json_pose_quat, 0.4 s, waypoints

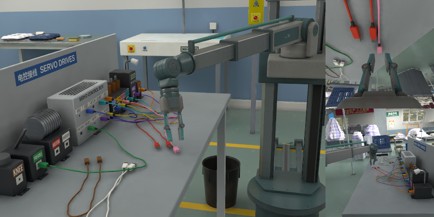R 912 -389 52, 32 19 -93, -51 86 0, 26. Base. Camera 2114 -59 537, -91 -28 -30, -28 96 -4
{"arm": {"position": [0.912, -0.389, 0.052], "rotation": [0.183, -0.261, 0.947, 0.051], "gripper": 0.026}, "base": [0.000, 0.000, 0.000]}

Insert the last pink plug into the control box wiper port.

{"arm": {"position": [0.912, -0.390, 0.020]}}
